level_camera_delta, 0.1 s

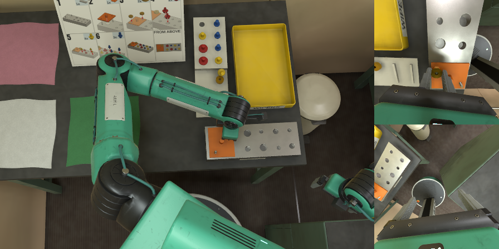R 413 1127 92, 0 100 0, 82 0 -57, 110. L 140 1297 329, -1 100 0, -12 0 -99, 27. Base. Camera 2221, 0 97 26, 100 0 0

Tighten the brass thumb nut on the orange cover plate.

R500500500500500500500 L501500501500515500494 B500500500
